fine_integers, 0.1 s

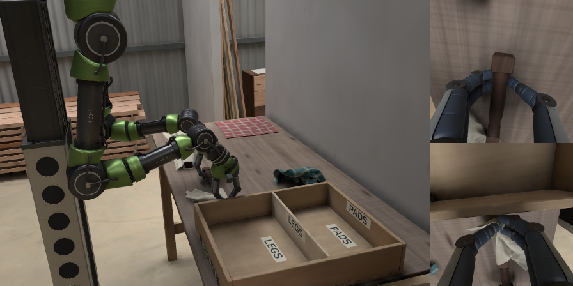R 401 -190 62, 0 0 -100, -100 2 0, 0, tips 0 -6 144, 12 2 144, -12 4 146. L 418 115 25, -2 0 -100, 100 0 -2, 22, tips 0 18 145, 12 -21 147, -12 -21 148. Base. Camera 96 -1283 685, 23 91 -35, 96 -26 -4
40124,-19004,6218,-21997,22417,-10,0,0,-557,14443,1152,218,14438,-1151,404,14597,41822,11481,2479,-22142,-22092,230,2223,0,1848,14530,1151,-2051,14742,-1152,-2118,14768,0,0,0

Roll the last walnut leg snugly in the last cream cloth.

40132,-19026,6226,-21999,22424,-25,0,0,1963,12719,1151,-1504,13440,-1151,-1763,13415,41901,12376,2327,-22117,-22119,182,773,0,-848,13231,1151,242,13842,-1151,388,13769,3,-3,-2
